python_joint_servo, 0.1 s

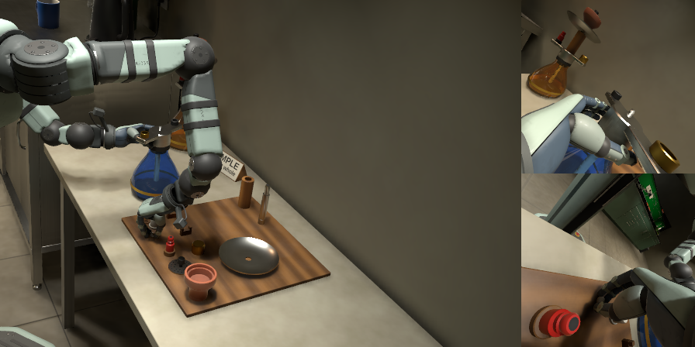R joints 101 34 -36 106 -59 -19 -143, 263 -355 24, 17 3 -98, -18 98 -1, 8, tips 12 29 105, 20 49 106, 5 50 106, -8 34 55. L joints 63 -2 53 70 -47 22 -16, 471 -234 158, -1 -100 -1, -100 1 0, 75, tips 13 5 105, 18 -83 106, 4 -83 105, -10 -84 102. Torso joints 726. Base. Camera -751 -937 834, 84 28 -46, 39 -91 15
right.servo_j([1.764, 0.600, -0.626, 1.851, -1.031, -0.329, -2.494])
right.gripper.move(0.008)
right.move_thumb(0.012, 0.029, 0.105)
right.move_index(0.020, 0.049, 0.106)
right.move_middle(0.005, 0.050, 0.106)
right.move_ring(-0.008, 0.034, 0.055)
left.servo_j([1.102, -0.043, 0.932, 1.230, -0.824, 0.384, -0.282])
left.gripper.move(0.075)
left.move_thumb(0.013, 0.005, 0.105)
left.move_index(0.018, -0.083, 0.106)
left.move_middle(0.004, -0.083, 0.105)
left.move_ring(-0.010, -0.084, 0.102)
torso.move(0.726)
base.move(0.000, 0.000, 0.000)

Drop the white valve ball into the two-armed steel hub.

right.servo_j([1.761, 0.601, -0.623, 1.848, -1.029, -0.327, -2.494])
right.gripper.move(0.000)
right.move_thumb(0.013, 0.042, 0.100)
right.move_index(0.019, 0.044, 0.103)
right.move_middle(0.005, 0.045, 0.103)
right.move_ring(-0.008, 0.034, 0.053)
